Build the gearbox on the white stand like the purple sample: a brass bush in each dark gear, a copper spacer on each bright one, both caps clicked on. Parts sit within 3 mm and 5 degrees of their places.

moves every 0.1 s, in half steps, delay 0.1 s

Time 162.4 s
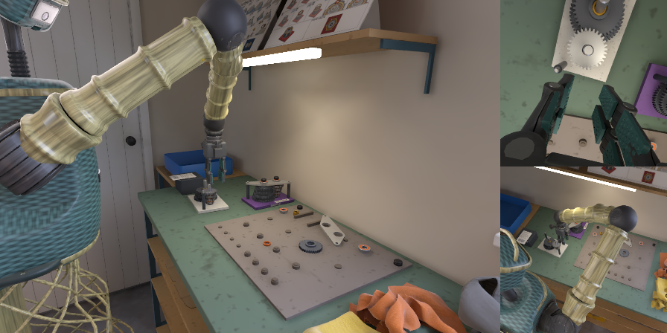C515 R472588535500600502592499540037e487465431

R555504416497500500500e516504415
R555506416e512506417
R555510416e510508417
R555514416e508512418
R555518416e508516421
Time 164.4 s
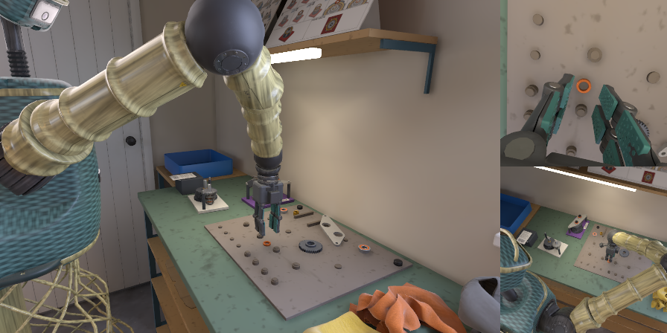C515 R516606468500600500592500540037e492481371

hold
hold
R500498503
hold
R498498501
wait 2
R498516501
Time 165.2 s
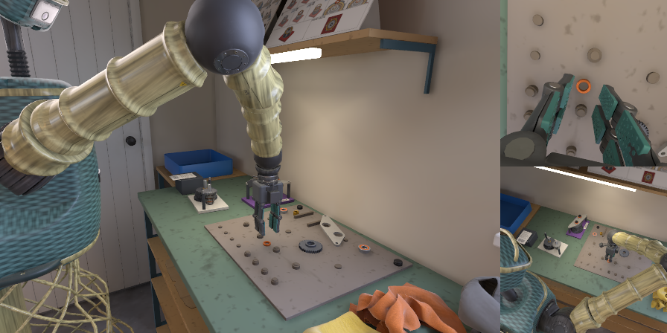C515 R515606468500600500592500540037e492481371

R498534501
R501540502
R501538502
R497532500
R497524500e508518504
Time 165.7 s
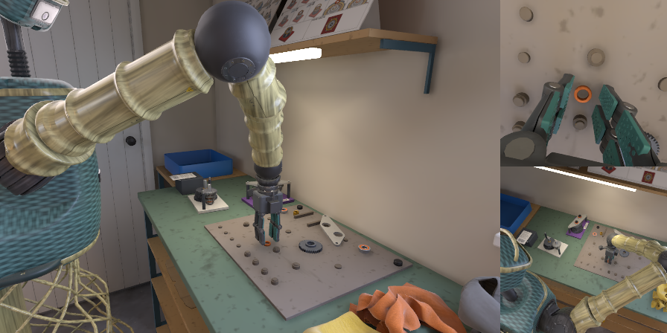C515 R515616468500600500592500540037e495484376

R500514500e506514498
R500506500e503506500
Re500500500
R498500501
R500500500500500500463
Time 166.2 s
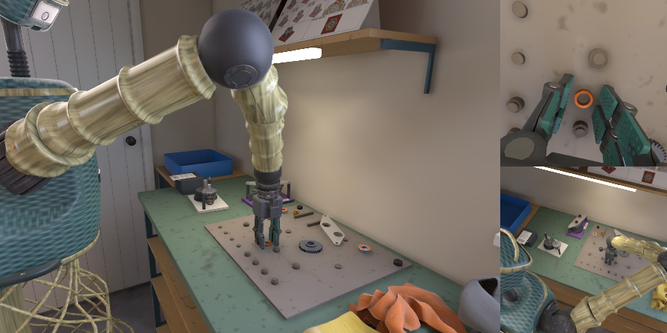C515 R515618468500600500591500540037e496486375

R500500500
hold
hold
hold
hold
R498480501
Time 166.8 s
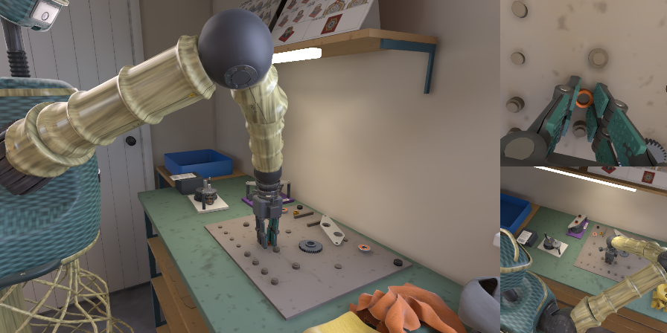C515 R516618468500600500591500540020e496486375

R497460503
R489442515
R478436531e488470507
R464444558498500501500e495470532
R451458576e501468561
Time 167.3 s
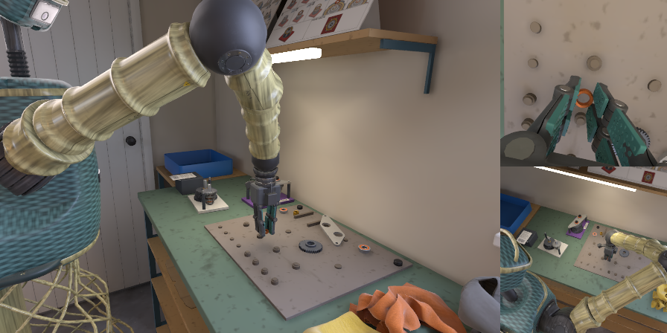C515 R512605473501600500592499540020e493479377

R444464587e501468574
R443462588e498470574
R443462585e497472572
R442464587e496474573
R442468587e494478578
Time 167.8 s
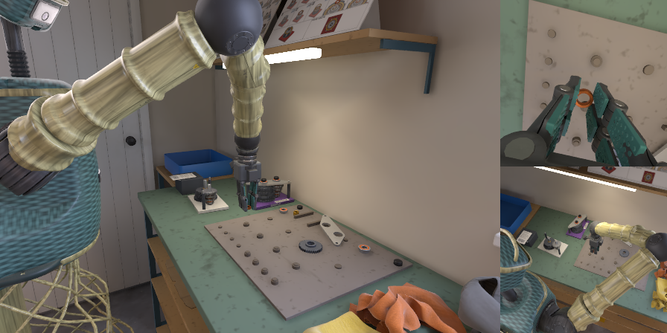C515 R497594496501600500592500540020e492470399

R443472588e492480579
R441478589501500502500e490484583
R440484591e489488587
R440490591e488492590
R440494591e487496591
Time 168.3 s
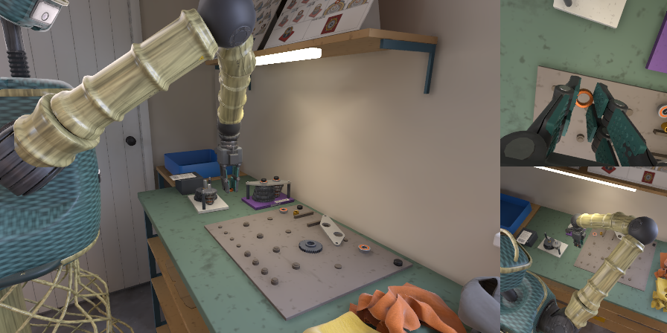C515 R481588521500600500592500540020e489466423

R440496591e484500591
R441498589e483504589
R446500583
R453502572
R463508556
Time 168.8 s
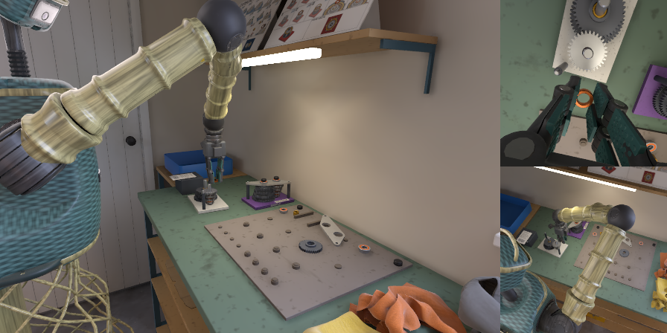C515 R465588545500600499592500540020e483466447

R473514540e493516542
R487520521e502518524
R495522507e503512513
Re502506506
R500504500
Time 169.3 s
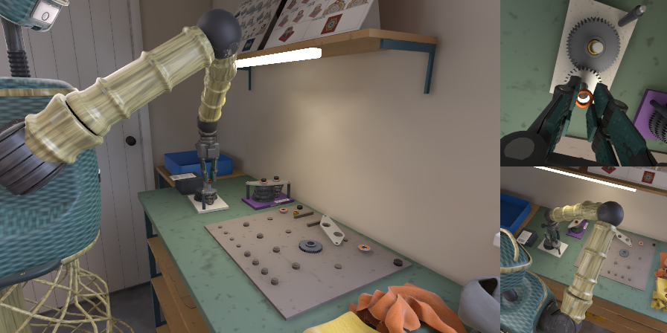C515 R460593552500600500592500540020e482469454

hold
hold
hold
hold
R499498498
hold
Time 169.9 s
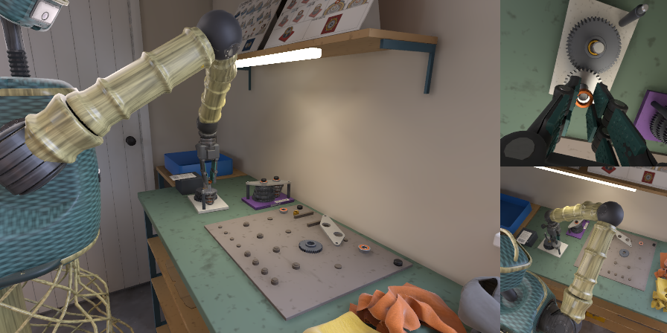C515 R460593552500600500592500540020e482469454

hold
R500500500
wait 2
R500504500
R500508497
R499510498
R500508500
R500506500
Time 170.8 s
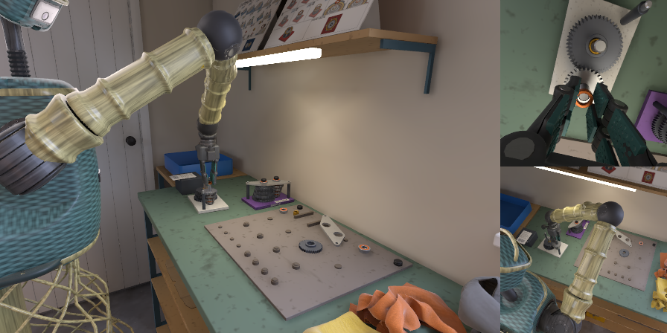C515 R460595552500600500592500540020e482470455

R500506500
hold
hold
hold
R498512501
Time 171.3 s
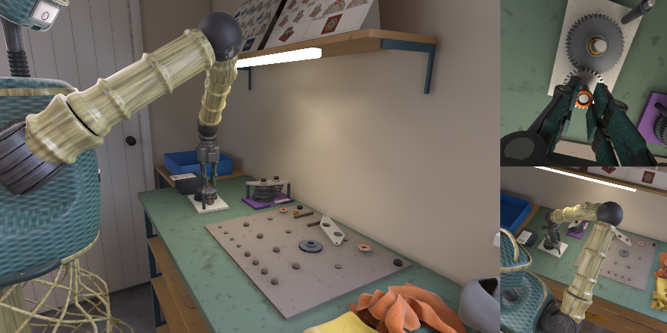C515 R460596552500600500592500540020e482470455

R498524501
R498528501
R500522500
R500514500
R500508500
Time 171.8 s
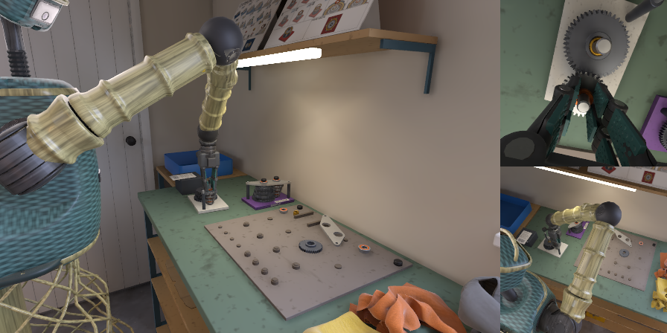C515 R460601552500600500592500540020e483472458

hold
hold
R500500500500500500512
hold
hold
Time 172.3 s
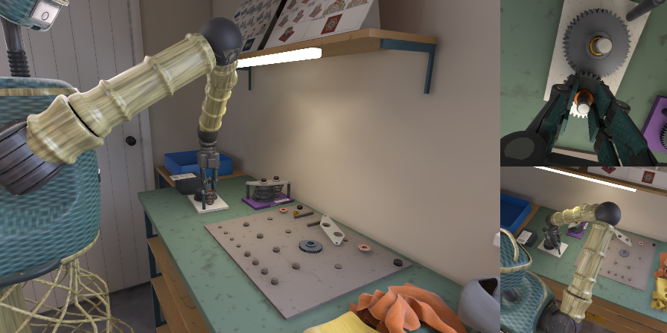C515 R460602552500600500592500540032e483472458

hold
R500488500
R500468500e502490483
R502448499
R505440496
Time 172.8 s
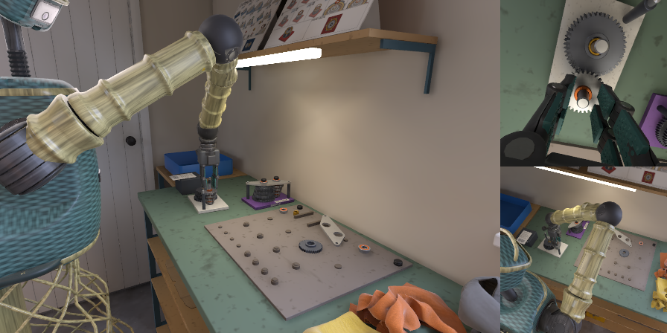C515 R461595552500600500592500540032e482470455

R521450494498500501497
R545472486498498501500
R570490479497496500500e524514460
R589500473499496498500e529522456
R595502471499494498500e529522456
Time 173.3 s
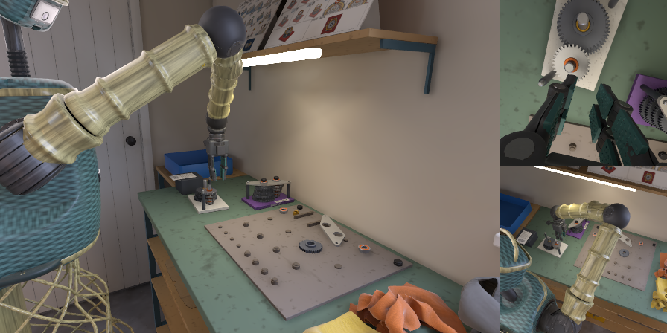C515 R475588548500600499591500542029e486470445

R597502470497494497500e525522458
R597502470497494497500
R597504470496494498500
R600502470496494498500
R598502471497494497500e522524469
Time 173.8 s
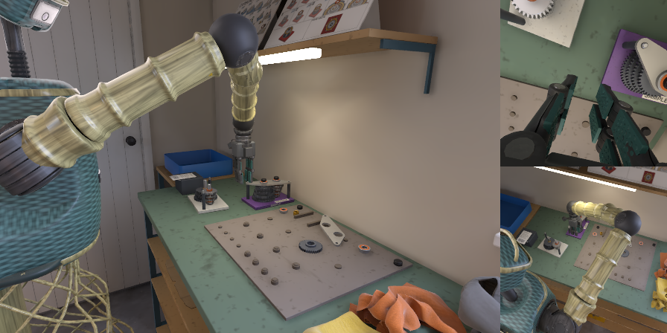C515 R502589539501600496588501548029e493476435

R597504470497494497500e522528469
R597510470497494497500e518528475
R595518471497494497500
R592526474497494497500
R588534475497496497500
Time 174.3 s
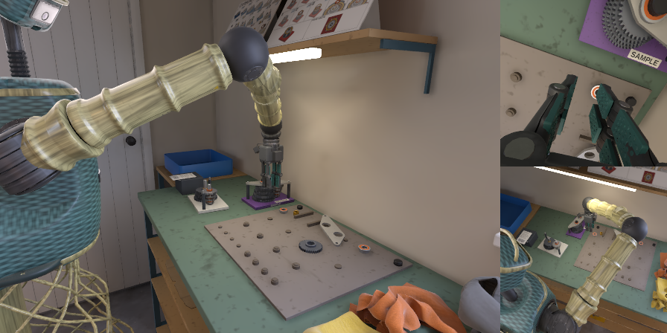C515 R529592531503600494585500553029e498485429

R579542474499496498500e519544495
R568542478499494498500e517542496
R551538484e513534500
R536528491499498496500e508524504
R522518495
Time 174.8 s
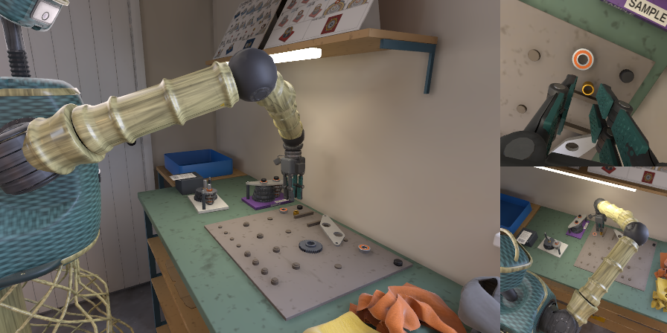C515 R546603526504600493583501556029e502495428

R513508497499498498500
hold
hold
hold
hold
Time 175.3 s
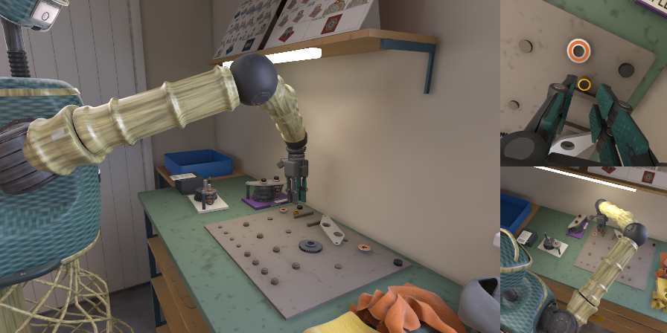C515 R547604525505600492582500557029e502496429

hold
R500516500
R500532500
R497534500
R498524501
R500520500502500499500
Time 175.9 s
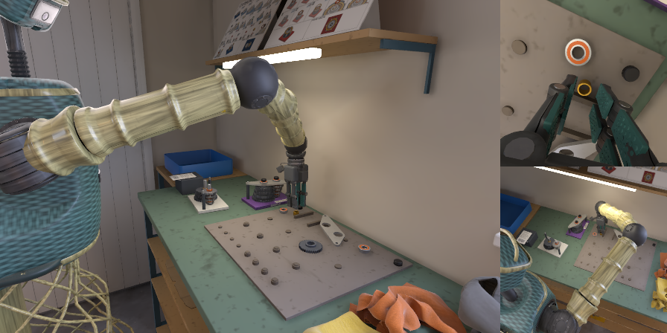C515 R547610525505600492582501557029e503499430

R500518500
R500518500
R498518501
R498512501
R500506500
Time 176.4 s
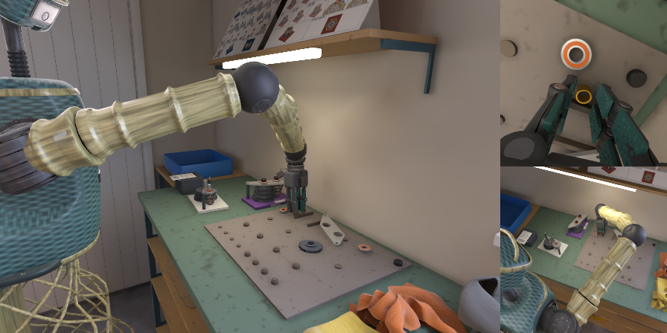C515 R547615525505600493582500557029e504501431

hold
R499502498500500500471
hold
R500502500
hold
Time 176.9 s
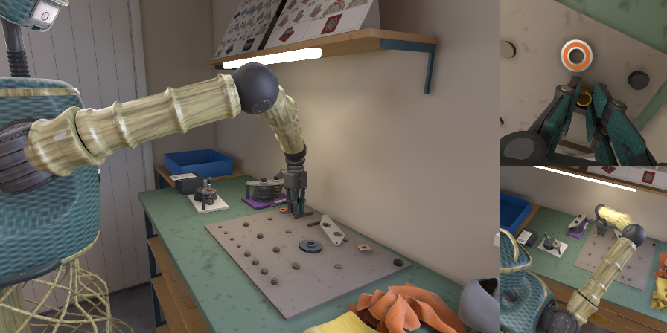C515 R547615525505600493582500557018e504501431

hold
hold
R500484500e501498492
R498464501
R489438506
R473424512
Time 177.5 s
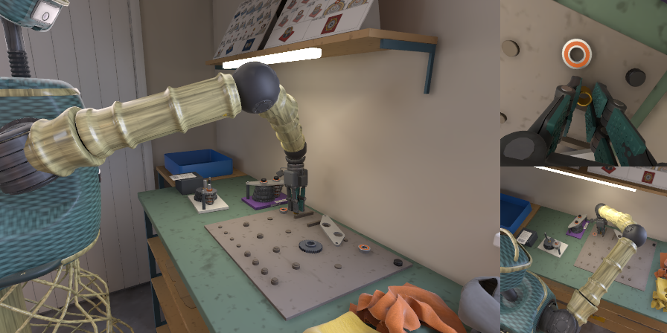C515 R547610525505600493582500557018e503497430

R452422521498502501500e483450498
R434430530498504501500e481454505
R424440536500506500500e479454512
R418448539500506500500
R412458538500506503500
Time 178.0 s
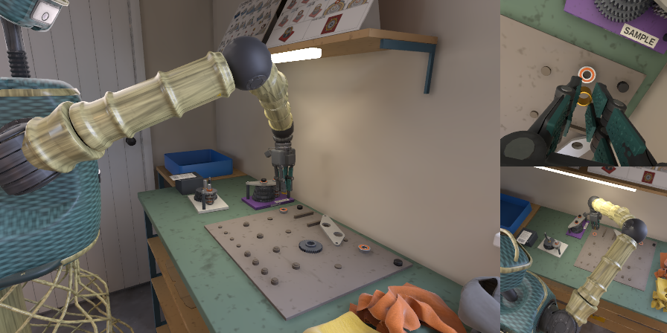C515 R531591533505600493584499554018e497483431

R408470542500506503500
R406484543e479474535
R406492543500504500500e482482538
R406496543500506500500e479482541
R403498543500506503500e477482545
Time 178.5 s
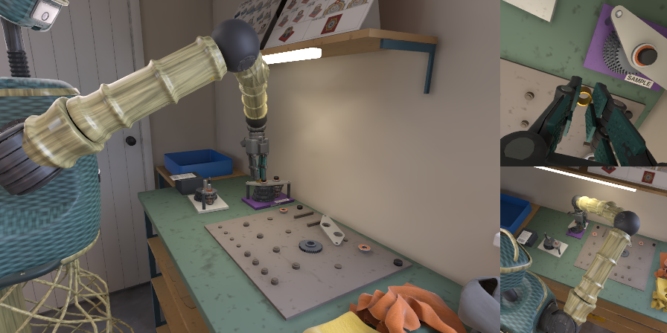C515 R506585544505600493587499549018e491475441

R403500543500506503500e477484547
R406500543501506502500e474484550
R406500543500506500500e471484550
R405498542500506500500e469486551
R406498543501504502500e468486552
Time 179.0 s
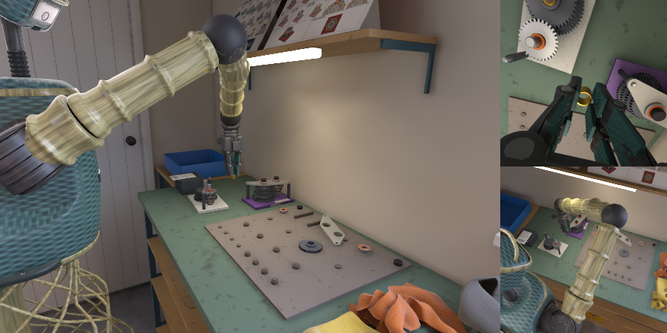C515 R480585556504600492590500544018e483471455

R408500542501504502500e468488552
R417500537501506502500e470492548
R430500531e473494540
R447508523e481500534
R461516516500502500500e487506529
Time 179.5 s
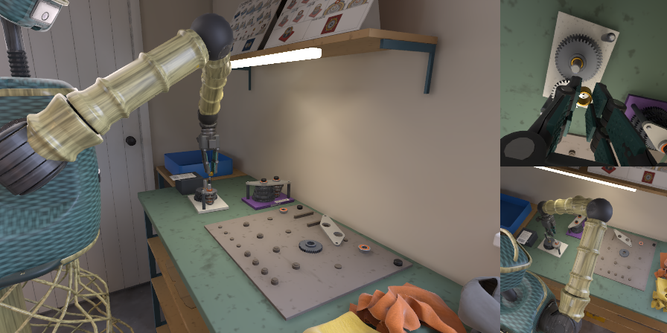C515 R458586566503600493591500541018e475468468

R478522511
R493520504
R500510500
R500502500
hold
